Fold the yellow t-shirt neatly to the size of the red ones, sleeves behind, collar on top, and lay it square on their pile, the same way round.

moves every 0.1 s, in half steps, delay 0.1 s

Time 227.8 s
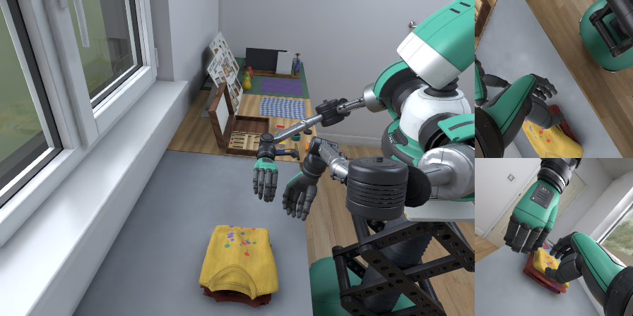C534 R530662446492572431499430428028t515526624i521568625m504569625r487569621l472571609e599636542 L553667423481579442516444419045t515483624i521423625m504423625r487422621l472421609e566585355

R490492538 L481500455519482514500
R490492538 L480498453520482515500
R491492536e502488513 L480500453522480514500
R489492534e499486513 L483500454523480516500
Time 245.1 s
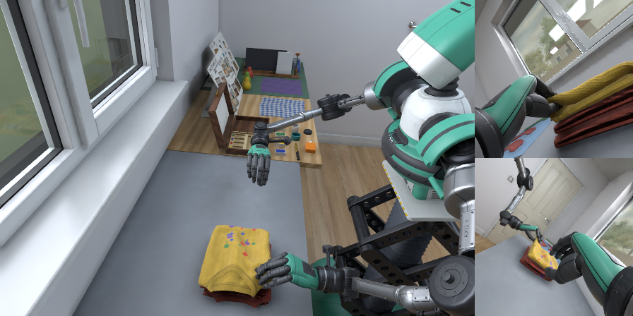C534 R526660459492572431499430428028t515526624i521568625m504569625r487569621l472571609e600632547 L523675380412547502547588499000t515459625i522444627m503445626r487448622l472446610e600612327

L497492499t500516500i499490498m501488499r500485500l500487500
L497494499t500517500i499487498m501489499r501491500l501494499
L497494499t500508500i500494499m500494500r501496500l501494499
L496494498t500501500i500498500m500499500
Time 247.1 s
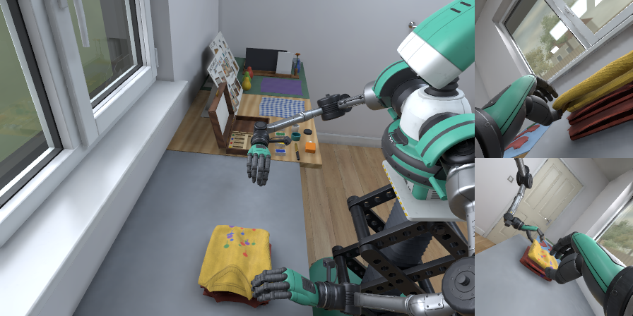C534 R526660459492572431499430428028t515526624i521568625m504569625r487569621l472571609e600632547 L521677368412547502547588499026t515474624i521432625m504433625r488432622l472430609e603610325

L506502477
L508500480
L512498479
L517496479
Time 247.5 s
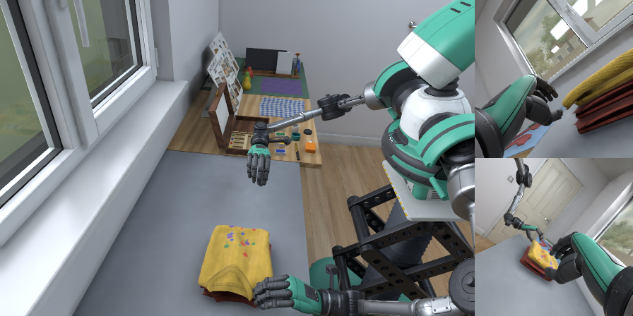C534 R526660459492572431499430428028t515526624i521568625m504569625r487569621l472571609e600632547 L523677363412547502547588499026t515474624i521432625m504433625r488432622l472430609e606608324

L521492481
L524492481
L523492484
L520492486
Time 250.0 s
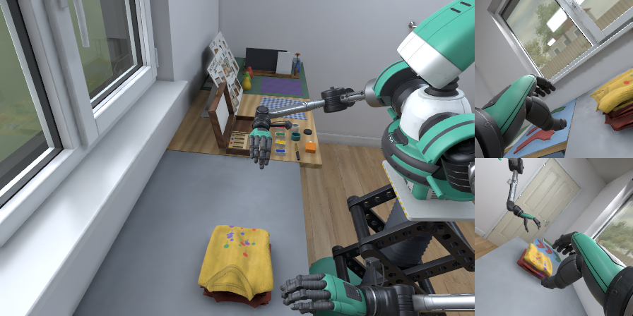C534 R528649471492572431499430428070t515504625i521589625m504589625r487590621l472590609e604627554 L539658352419558502558581498070t515496624i521411626m504411625r488411622l473410609e637586319

hold
hold
hold
hold
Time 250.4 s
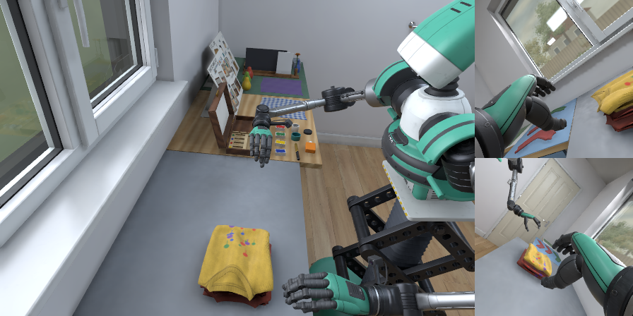C534 R528648471492572431499430428070t515504625i521589625m504589625r487590621l472591609e604627554 L540657351419559502559581499070t515496624i521411626m504411625r488411622l473410609e637586319

hold
hold
hold
hold
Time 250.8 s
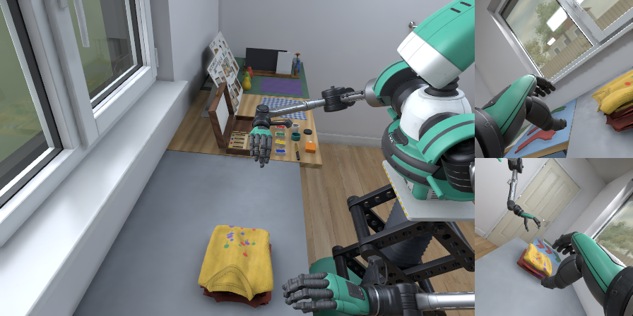C534 R528648471492572431499430428070t515504625i521589625m504589625r487590621l472591609e604627554 L540657351419559502559581499070t515496624i521411626m504411625r488411622l473410609e637586319

hold
hold
hold
hold
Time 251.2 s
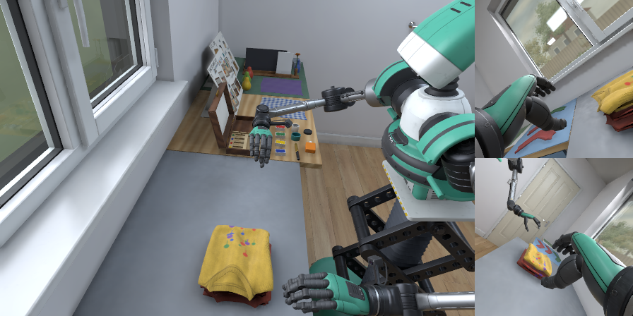C534 R528648471492572431499430428070t515504625i521589625m504589625r487590621l472591608e604627554 L540657351419559502559581499070t515496624i521411626m504411625r488411622l473410609e637586319

done
